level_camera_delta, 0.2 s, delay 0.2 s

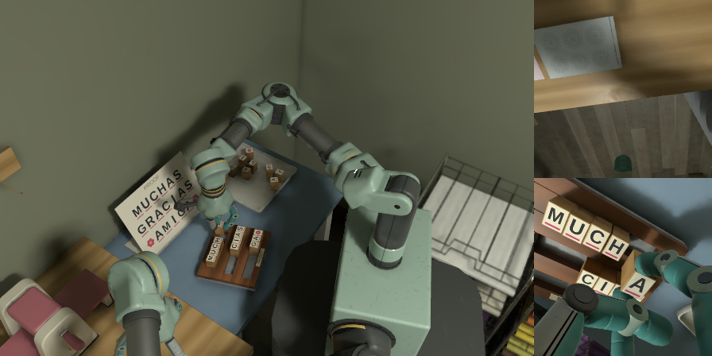R -134 1061 808, 0 100 0, 25 0 97, 29, tips 0 27 106, 18 9 147, -17 9 147. L -203 913 411, 0 100 0, 23 0 97, 142, tips 0 82 147, 71 -41 147, -71 -41 147. Base. Camera 1161, 0 73 68, 100 0 0

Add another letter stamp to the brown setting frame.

R499509500498501499485t500500500i490499496m511499496 L500500500500500500500 B500500500
